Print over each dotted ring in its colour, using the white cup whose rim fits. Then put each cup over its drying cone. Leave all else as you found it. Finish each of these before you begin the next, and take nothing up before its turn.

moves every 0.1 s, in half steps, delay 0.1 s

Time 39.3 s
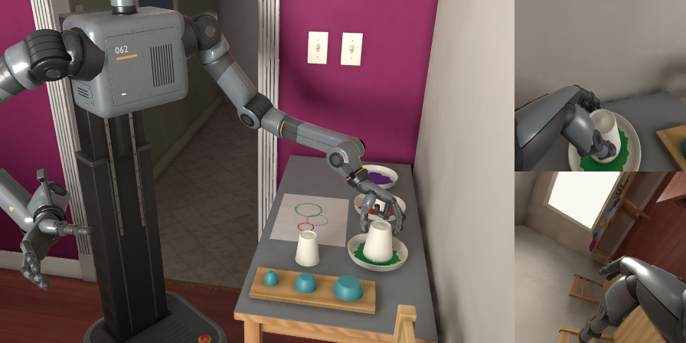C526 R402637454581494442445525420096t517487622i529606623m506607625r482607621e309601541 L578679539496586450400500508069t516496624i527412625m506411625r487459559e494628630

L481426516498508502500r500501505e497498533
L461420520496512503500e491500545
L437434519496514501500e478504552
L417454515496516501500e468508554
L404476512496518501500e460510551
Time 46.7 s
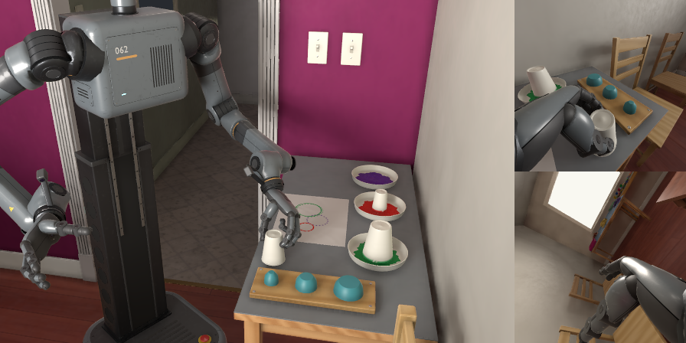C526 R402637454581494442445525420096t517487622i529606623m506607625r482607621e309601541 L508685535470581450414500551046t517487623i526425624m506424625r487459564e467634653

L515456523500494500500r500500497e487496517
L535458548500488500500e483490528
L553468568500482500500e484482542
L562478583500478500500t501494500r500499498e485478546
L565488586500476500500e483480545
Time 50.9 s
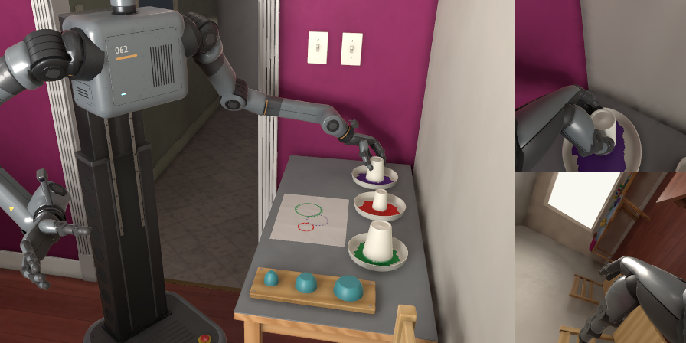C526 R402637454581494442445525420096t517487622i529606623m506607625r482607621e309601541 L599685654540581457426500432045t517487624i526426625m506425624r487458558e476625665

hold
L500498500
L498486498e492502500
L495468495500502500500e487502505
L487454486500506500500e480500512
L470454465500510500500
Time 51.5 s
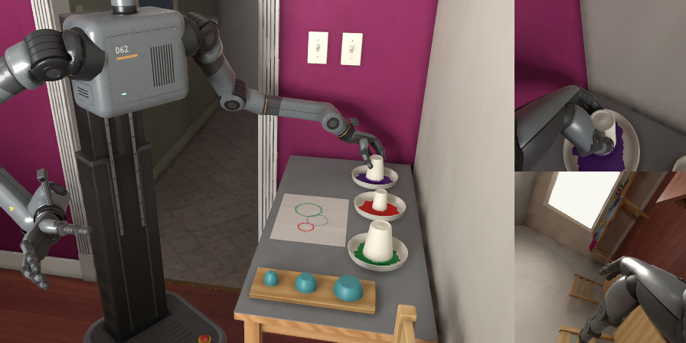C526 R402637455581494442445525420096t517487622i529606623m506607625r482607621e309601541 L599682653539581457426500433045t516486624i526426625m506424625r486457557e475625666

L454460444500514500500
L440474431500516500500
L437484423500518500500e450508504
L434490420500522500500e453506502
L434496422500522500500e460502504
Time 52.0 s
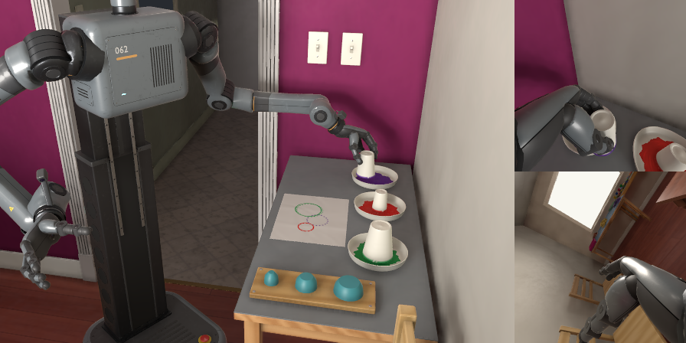C526 R402637454581494442445525420096t517487622i529606623m506607625r482607621e309601541 L588673641535582454419501441045t516486624i526426625m506424625r486457557e463627669

L434498422498522500500e465500507
L434500422498524500500e469500507
L434500422500524500500e472498504
L434502422500522500500e474498501
L436502419498522500500e478500501
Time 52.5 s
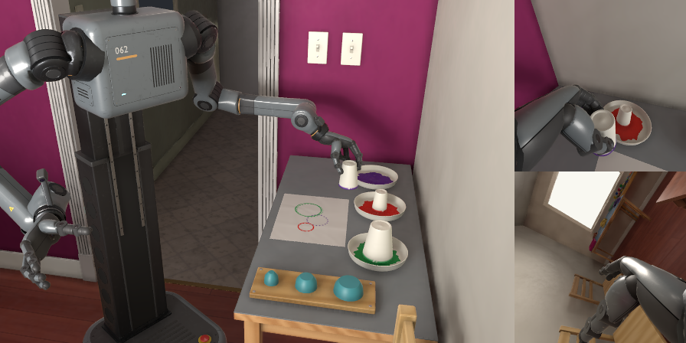C526 R402637454581494442445525420096t517487622i529606623m506607625r482607621e309601541 L570672619524582448409501459045t516486624i526426625m506424625r486457557e453627670

L434504422498522502500t501494499e481502498
L434508422500522502500e482504494
L437512425500520500500e484504491
L445520432500518500500e485506489
L453528442500514500500
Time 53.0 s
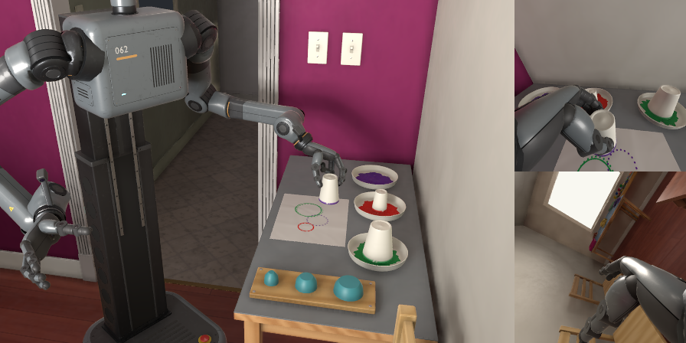C526 R402637454581494442445525420096t517487622i529606623m506607625r482607621e309601541 L550674595512582444402501480045t517486623i526426625m506424625r486457557e447628668

L472528463498510500500
L486524484
L497514496500502500500
hold
L500500500
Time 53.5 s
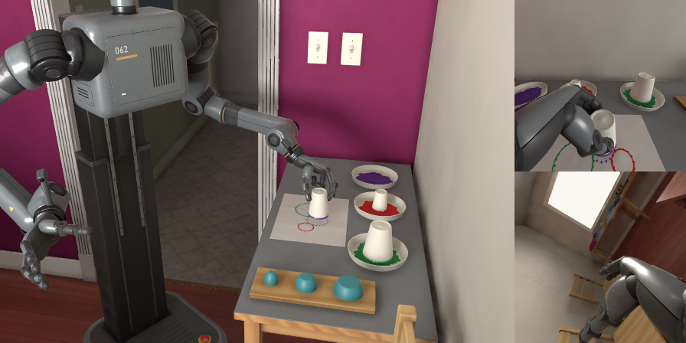C526 R402637454581494442445525420096t517487622i529606623m506607625r482607621e309601541 L543680586508582443401501487045t517486623i526426625m506424625r486457557e446629666

hold
hold
L498510502
L495520503498500502500
L496522503
L498520502
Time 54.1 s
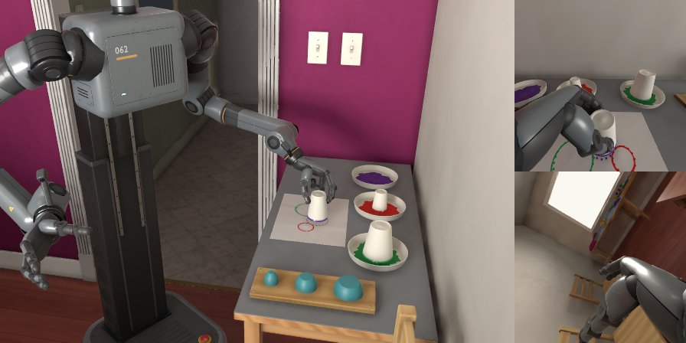C526 R402637454581494442445525420096t517487622i529606623m506607625r482607621e309601541 L542682586507581442401500488045t517486623i526426625m506424625r486457557e446629666

L500518500
L500516500
hold
hold
L500506500
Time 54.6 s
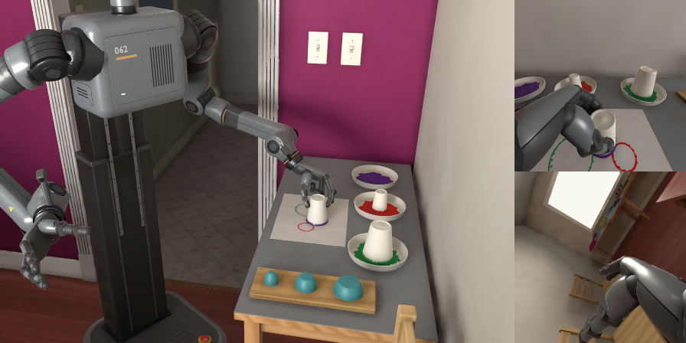C526 R402637454581494442445525420096t517487622i529606623m506607625r482607621e309601541 L542686586507581442401500488045t517487623i526426625m506425625r486457557e447629666

hold
hold
hold
L500494502
L500480500
L499458494500504500500
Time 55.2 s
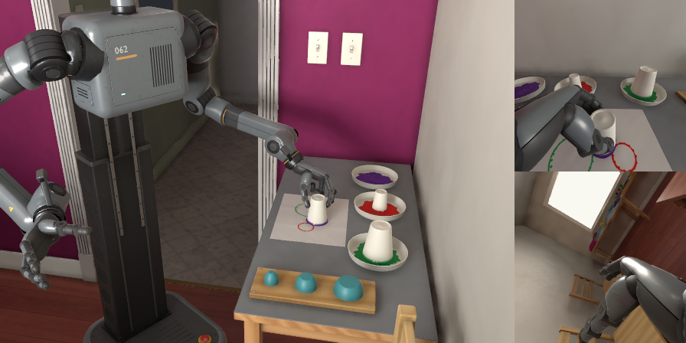C526 R402637454581494442445525420096t517487622i529606623m506607625r482607621e309601541 L542686586507581442401500488045t517486623i526426625m506425625r486457557e447629666

L496438482500506500500e503498504
L492434455500512500500e512506489
L488438425500516500500
L485456407500518500500
L484472397500520500500
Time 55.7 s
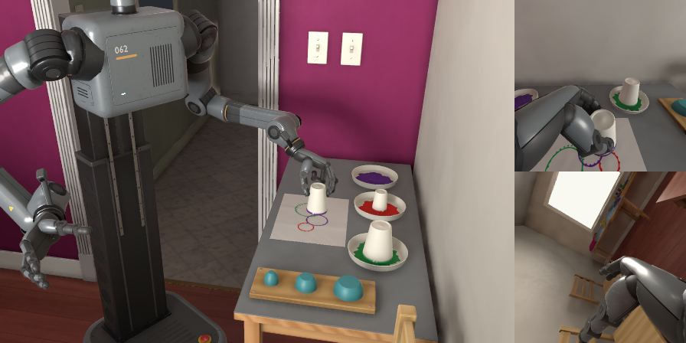C526 R402637455581494442445525420096t517487622i529606623m506607625r482607621e309601541 L541672579503581442400500494045t517486623i526426625m506424625r486457557e450630665

L483484391500522500500e551522450
L483490391500522500500e549522443
L481496392500524500500e549518441
L481498390500524500500
L481498392500522500500
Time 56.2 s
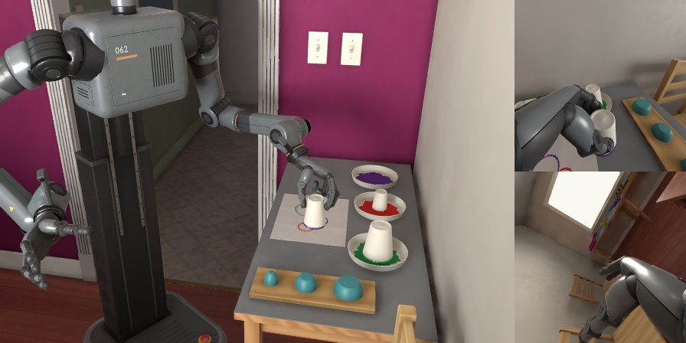C526 R402637454581494442445525420096t517487622i529606623m506607625r482607621e309601541 L536667547490581443401500516045t517486623i526426625m506424625r486457557e463636651

L483500391500522498500e547504431
L483502391500522500500e541502424
L481502392500520500500
L483506399500516500500
L485512411498514500500
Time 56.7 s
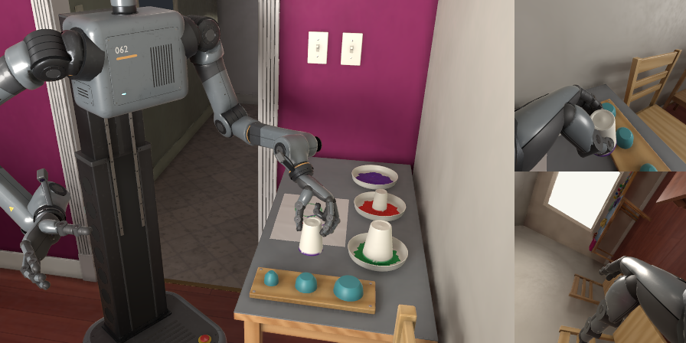C526 R402637454581494442445525420096t517487622i529606623m506607625r482607621e309601541 L530667517479582446407499536045t517486623i526426625m506424625r486457557e476636631

L489516439498510498500
L495516468500506498500e502498473
L498510488500502500500e497500486
hold
L500500502
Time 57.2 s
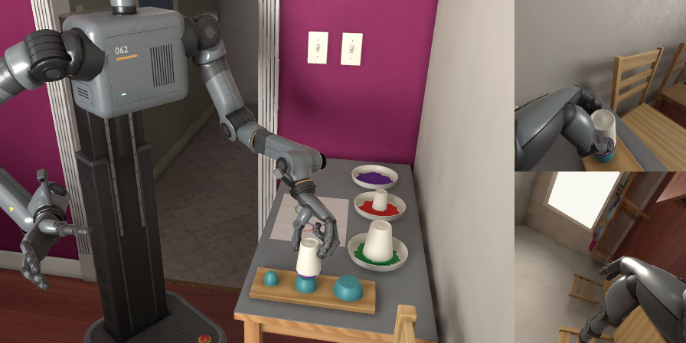C526 R402637454581494442445525420096t517487622i529606623m506607625r482607621e309601541 L528671503474582448410500544045t517486623i526426625m506424625r486457557e481635620

hold
hold
hold
L496508501
L492516502
L494528501
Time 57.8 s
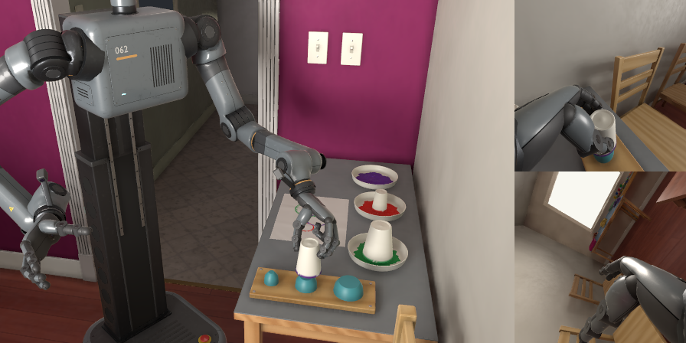C526 R402637454581494442445525420096t517487622i529606623m506607625r482607621e309601541 L528671503475581448410500544045t517486623i526426625m506424625r486457557e481635620

L498536500e507498503
L500538500e517494505
L500532500e513494503
L500526502
L500518500
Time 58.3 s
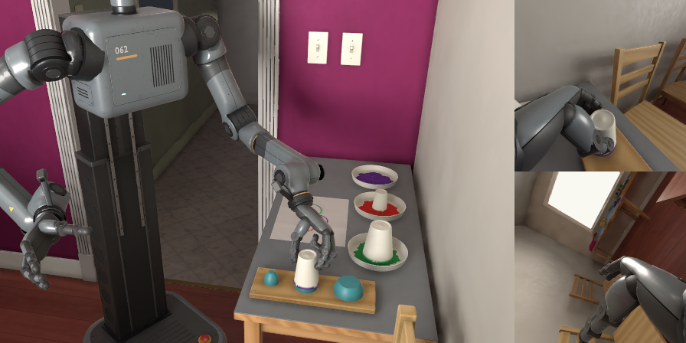C526 R402637454581494442445525420096t517487622i529606623m506607625r482607621e309601541 L527679503475581448410500544045t517486623i526426625m506424625r486457557e482634621

L500510500
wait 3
L500500500t501496500
L500498500t500499500i500501500m500501500
L500496500t500501500i500499500m500499500
L500496500t500501500i500498500m500498500
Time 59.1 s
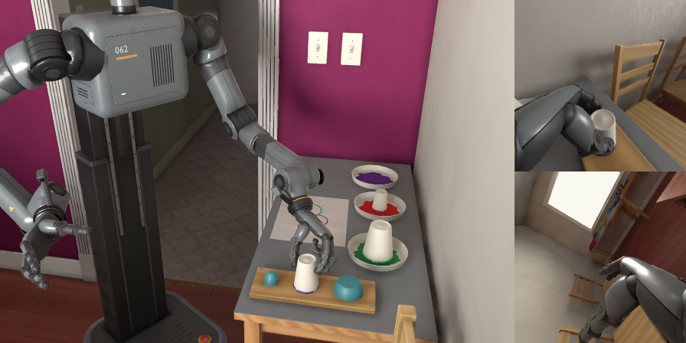C526 R402637454581494442445525420096t517487622i529606623m506607625r482607621e309601541 L527683503475581448410500544045t517487623i526426625m506424625r486457557e483634621

L500494502t500502500i500498500m500498500
L500492502t500502500i500497500m500497500
L501484504t500505500i501493500m500493500r500501501
L503476505t500510500i501487500m500488500r500501505
L509462512500498500500t500514500i502483500m500485500
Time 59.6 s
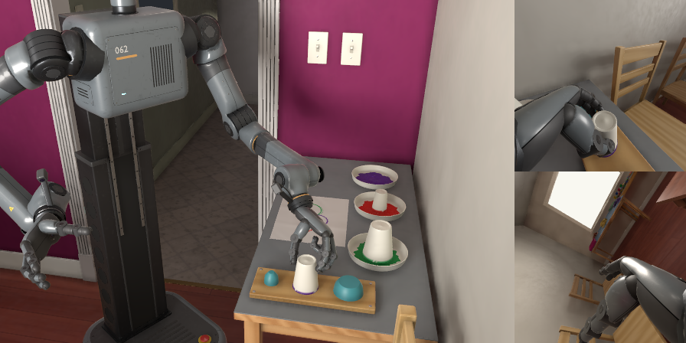C526 R402637454581494442445525420096t517487622i529606623m506607625r482607621e309601541 L527680503475581448410500544052t517490623i526422625m506420625r487458558e483634621

L517452523500496500500t500516500i502482500m500483500r500501506
L537454541500494500500t500510500r500501505e506500527
L557462557498490500500t500504500e507498535
L569472567498486500500e511494541
L576482572498484502500r500500501e511492541
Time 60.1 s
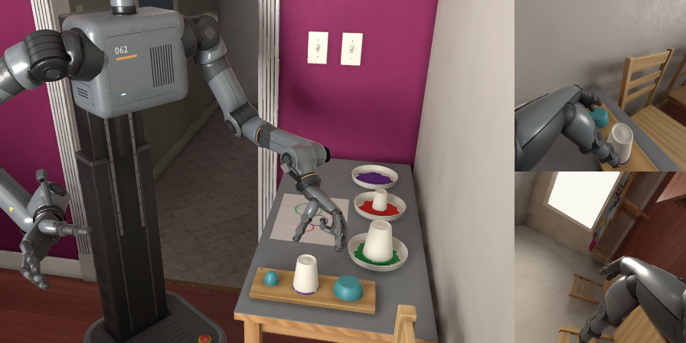C526 R402637454581494442445525420096t517487622i529606623m506607625r482607621e309601541 L533670510477581447408500540091t517508624i528400625m506400625r487459565e484633628

L579490573498482502500e510492539
L576494572498482500500e509490535
L578496571498482500500e509490533
L579498573498482500500e510490529
L579498573498482500500e512490526
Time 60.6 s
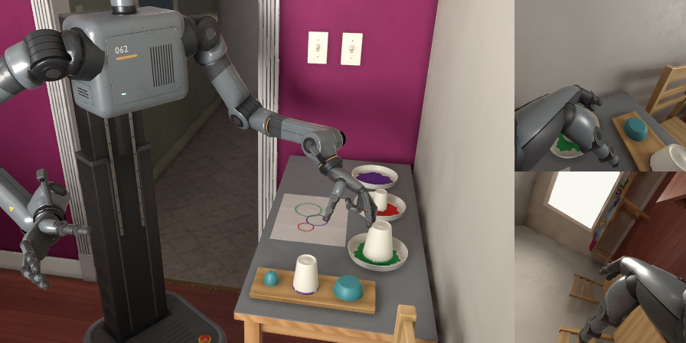C526 R402637454581494442445525420096t517487622i529606623m506607625r482607621e309601541 L556666532486580442403500524091t517507624i528400625m506399625r487460567e487631638

L578496569498484500500e513488522
L573498566498486500500e514486518
L563498556498488500500e514486516
L546498541500492498500e510490510
L528498525500496498500
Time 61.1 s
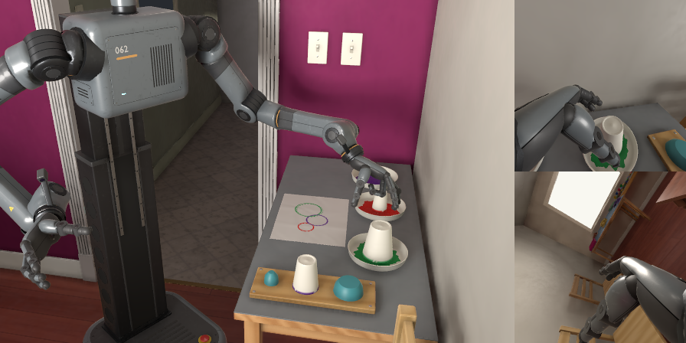C526 R402637454581494442445525420096t517487622i529606623m506607625r482607621e309601541 L576665550494579439400499510091t517507624i528400625m506399625r487460567e491627644

L513498512500498500500
L503500504
hold
hold
hold
L498510492t500496500i500504500m500504500
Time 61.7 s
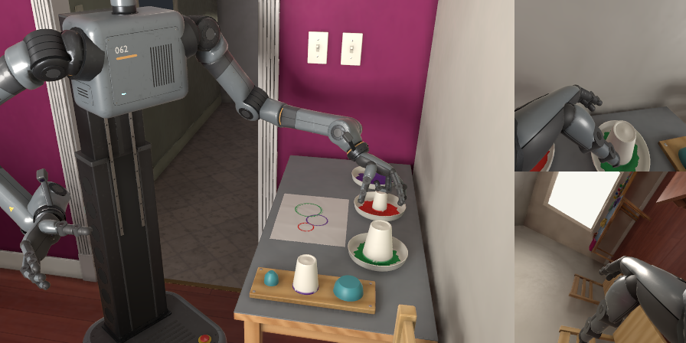C526 R402637454581494442445525420096t517487622i529606623m506607625r482607621e309601541 L580665554495579438400500508091t517507624i528400625m506399625r487460567e492626645

L496520480m500509500
L495538466t500496500i500504500m500504500
L494552454t500497500i500504500m500504500
L494556452t500497500i500504500m500503500
L495550458t500497500i500504500e499508455
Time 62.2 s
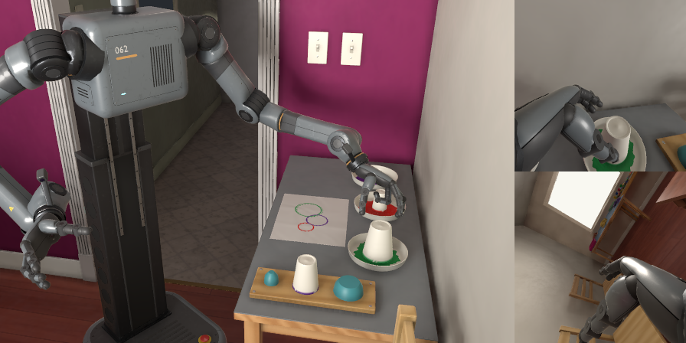C526 R402637455581494442445525420096t517487622i529606623m506607625r482607621e309601541 L579671549495579438400500508081t517502624i528404625m506406625r487460567e493627639

L498538470t500497500
L498524482500498498500i500501500r500500499
L500510492t500500499r500501500
L500504498t500499500m500501500r500501500
Lt500495500i500503500m500503499r500500498
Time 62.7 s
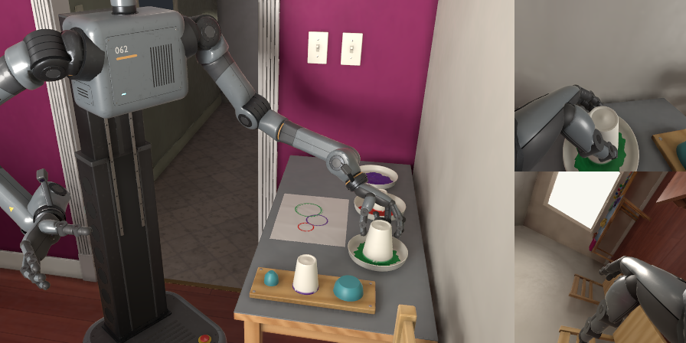C526 R402637454581494442445525420096t517487622i529606623m506607625r482607621e309601541 L578682540495579438400500507073t517498624i528408625m506409625r487460566e493629631

Lt500499500i500501500m500500499r500499500
Lt500498500i500501500m500502500
Lt500496500i500504500m500505500r500500502
Lm500505500
Lm500505500
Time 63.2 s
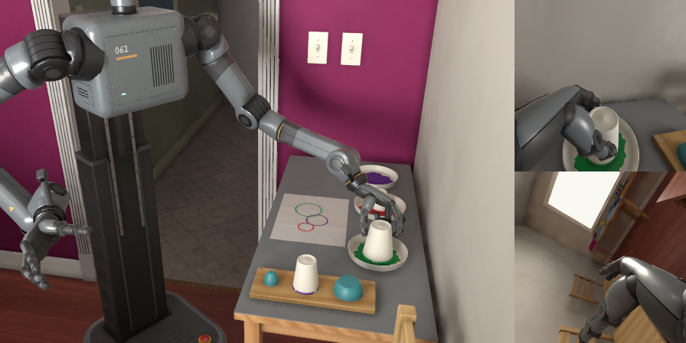C526 R402637454581494442445525420096t517487622i529606623m506607625r482607621e309601541 L579682540496579438400500507065t517494624i527412625m506413625r487460567e493629631

Lt500496500i500504500m500505500
Li500504500m500505500
Lt499501500i500504500m500499500
Li500504500m500499500
Li500504500
Li500505500
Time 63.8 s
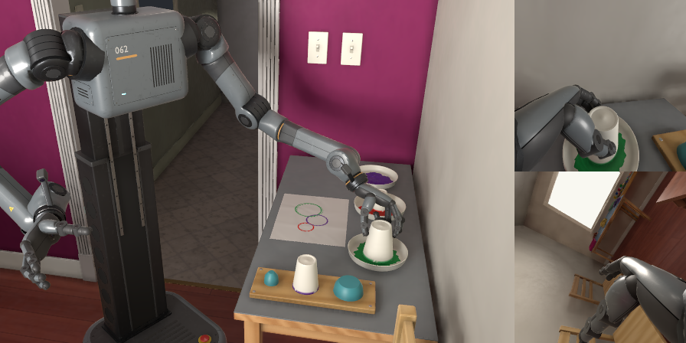C526 R402637454581494442445525420096t517487622i529606623m506607625r482607621e309601541 L579682540496579438400500507060t517493624i527418625m506415625r487460567e493629631

Li500500499
Lt500495500i500501500m500503500r500500498
L500498500t501492500i500501500r500500497
L500490500i500503500m500503500
L500478500i500505500m500504500r500500497
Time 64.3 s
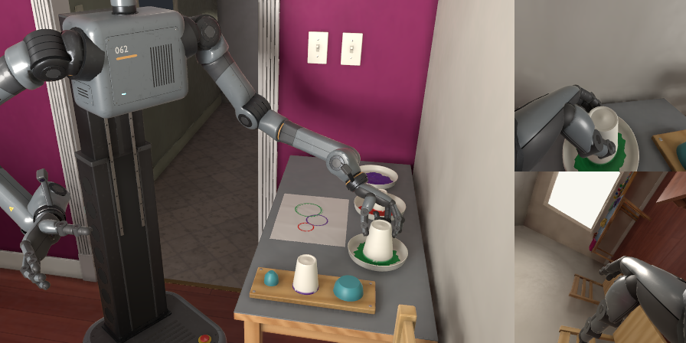C526 R402637454581494442445525420096t517487622i529606623m506607625r482607621e309601541 L579682540496579438400500507057t517492624i527419625m506416625r487460565e493629631

L495458495500502500500t500494500r500500497
L488446484500506500500r500500497
L475446458500508500500r500500497
L459456433500512500500e501502473
L450470417500514500500e498504460
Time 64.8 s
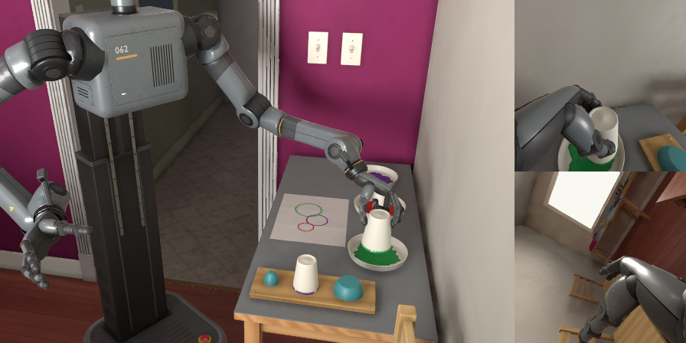C526 R402637455581494442445525420096t517487622i529606623m506607625r482607621e309601541 L575670533493578438401500512056t516491624i526421625m506418625r487460561e494628632

L444482410500516500500m500503499r500499498e500502453
L442494408500516500500e501498449
L444500410500516500500e501496447
L449502415500514500500t501493500r500499499e501494445
L453504424500512500500e498494449
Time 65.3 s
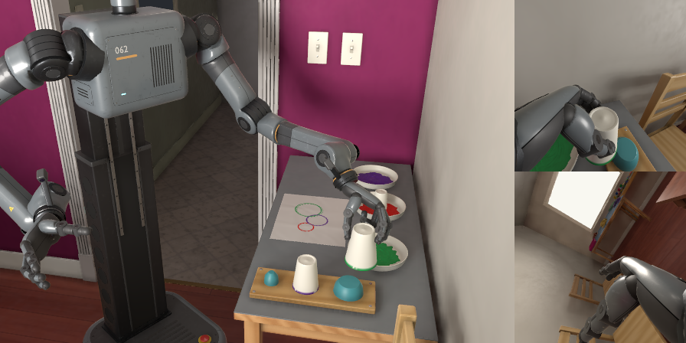C526 R402637454581494442445525420096t517487622i529606623m506607625r482607621e309601541 L559667509484579440403500526055t516491624i526421625m506418624r487459558e493628619

L466504444500508500500
L479504468
L491504488
hold
hold
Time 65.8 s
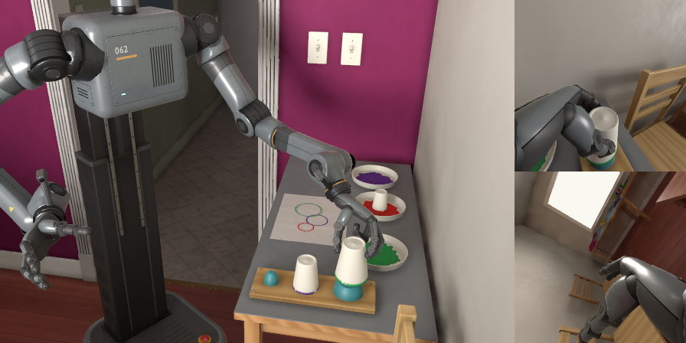C526 R402637454581494442445525420096t517487622i529606623m506607625r482607621e309601541 L553668498481579441405500531055t517491624i526421625m506418624r487458558e493627610

hold
hold
L498512498
L497526496
L497536496
L500538498
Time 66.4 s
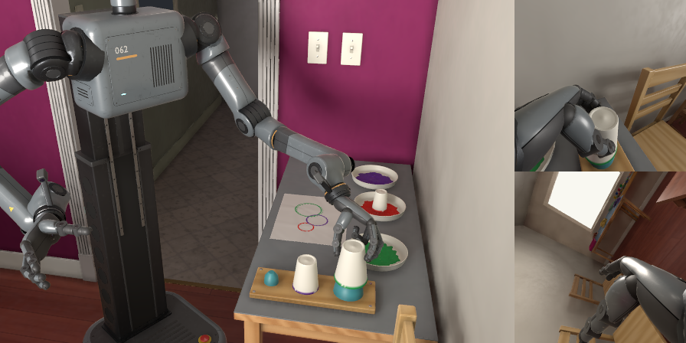C526 R402637454581494442445525420096t517487622i529606623m506607625r482607621e309601541 L552671498481579441405500531055t517491624i526421625m506418624r487458558e493627610

L500536500
L500528500
L500514502
Lt499493500i500504500
hold
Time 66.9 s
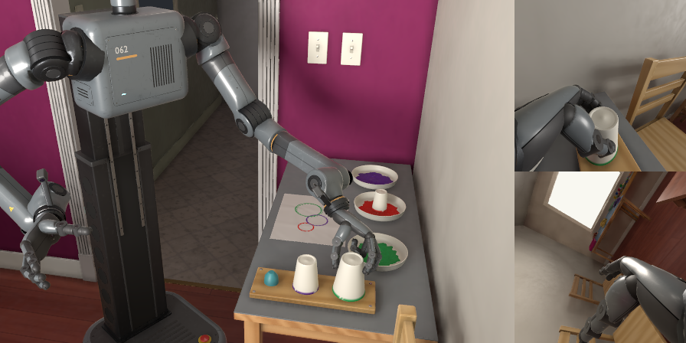C526 R402637454581494442445525420096t517487622i529606623m506607625r482607621e309601541 L552679497481579441405500531054t517491624i526421625m506419624r487458558e493626608

L502500500
hold
hold
L500502500
L500504500
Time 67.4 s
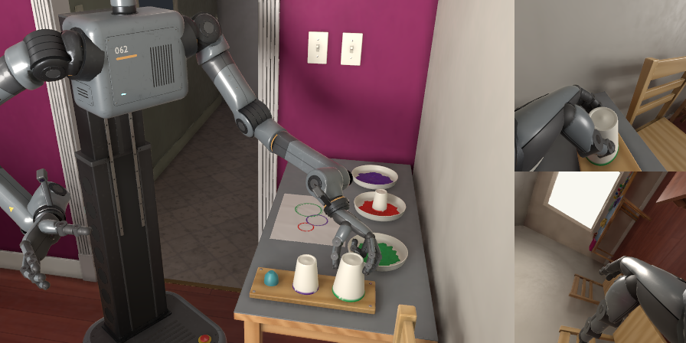C526 R402637454581494442445525420096t517487622i529606623m506607625r482607621e309601541 L552679497481579441405500531054t516491624i526422625m506419624r487458558e493626608

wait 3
Lt500497500i500502500m500501500
L502500500t500499500i500499500m500499500
L502498500t500501500
L502496500t500502500i500498500m500498500
L500494500t500502500i500498500m500498500
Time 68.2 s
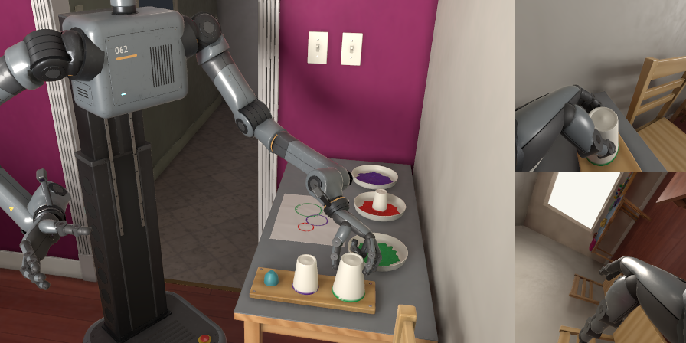C526 R402637454581494442445525420096t517487622i529606623m506607625r482607621e309601541 L552679497481579441405500531056t516492624i526421625m506418624r487458558e493626608

L500492502t500502500i500497500m500497500
L501484504t500508500i501488500m500491500r500501503
L502476508t500509499i501487499m500490500r500501505
L503470516t501506499i501490499r500501505
L506468527500496500500t501501500r500501505
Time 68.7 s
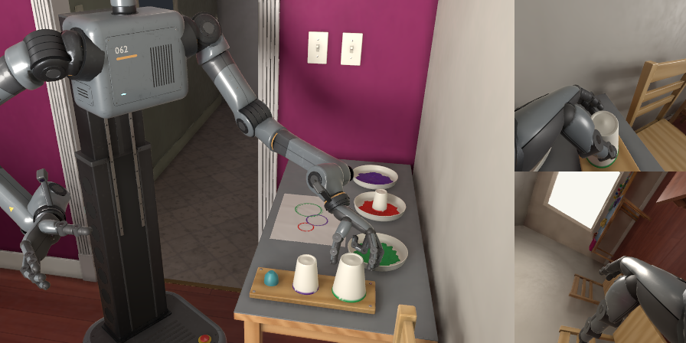C526 R402637454581494442445525420096t517487622i529606623m506607625r482607621e309601541 L553676498481579441405500530073t516499624i527410625m506410624r487459560e493627610

L514474554500486500500r500501504
L518482578500478500500
L517490580500476500500r500500502
L516496568500476500500
L517498560500476500500e512494557
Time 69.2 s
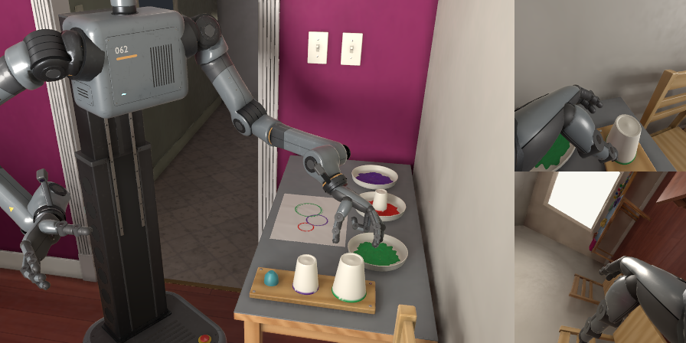C526 R402637454581494442445525420096t517487622i529606623m506607625r482607621e309601541 L556670512489579439402500519078t517500624i528406624m506406624r487460566e489631623

L511498551500480502500e577448582
L508500545500482502500e619400581
L508504547500482502500e629368559
L510506549500482502500e618352526
L513504550502482502500e598348498
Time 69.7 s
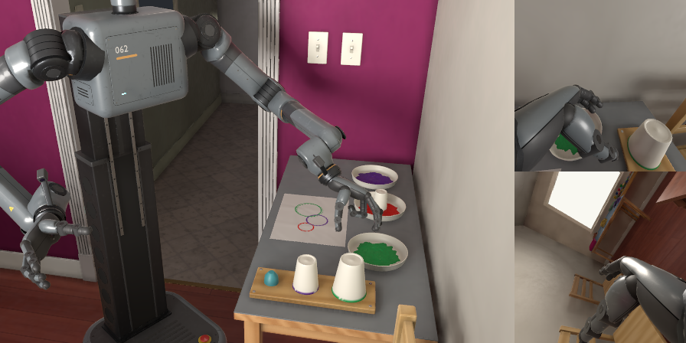C526 R402637455581494442445525420096t517487622i529606623m506607625r482607621e309601541 L559669526501578438400501499078t517500624i528406624m506406624r487460567e508614640

L517502554502480502500e571362479
L517500554502480502500e544394476
L517498552502478502500e525428484
L515498554500476502500e512456498
L516500568500470502500e503476514
